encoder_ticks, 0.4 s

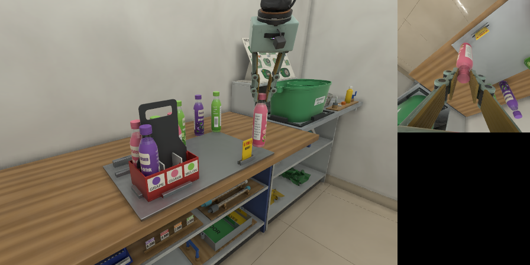R joints 77 39 78 15 46 -40, 321 -947 243, 26 -26 -93, 71 70 0, 29. Torso joints 21. Camera -124 -317 383, 74 -57 -35, -62 -79 -3
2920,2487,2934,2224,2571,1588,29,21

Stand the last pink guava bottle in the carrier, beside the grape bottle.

2894,2421,3001,2258,2596,1474,24,21
